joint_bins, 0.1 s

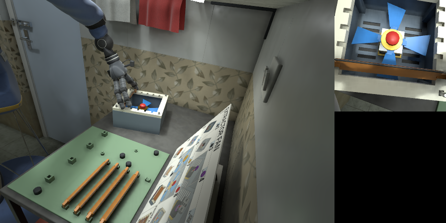R joints -8 128 5 134 -65 -5 -82, 573 -576 116, 31 -35 -88, -71 -70 3, 152, tips 0 -107 167, 15 101 171, -15 106 169. Torso joints 532. Base. Camera 143 -1279 521, 60 62 -50, 76 -65 11

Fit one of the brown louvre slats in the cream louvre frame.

128 127 128 122 128 139 122 255 128 128 128 128 128 128 128 128 128 128 128 128 128
